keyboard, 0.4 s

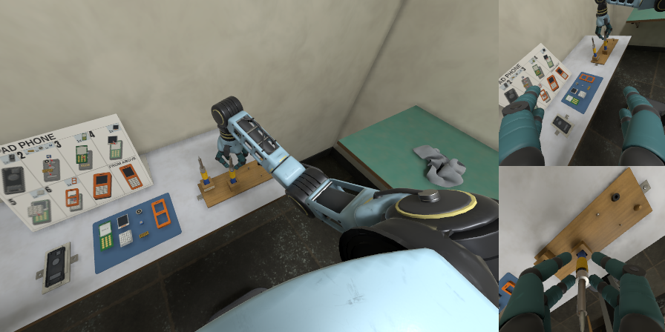R -59 558 449, 0 100 0, 98 0 -21, 27, tips 19 -21 131, 19 21 131, -19 18 129, -19 -17 129. L -449 336 -13, 28 55 79, 83 27 -49, 112, tips 19 66 131, 19 -66 131, -19 -66 131, -19 66 131. Base. Head -28 52. Camera 703, 0 79 61, 100 0 0

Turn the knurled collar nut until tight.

R> a9 q31 x1 middle 0 4 2 ring 0 -4 2
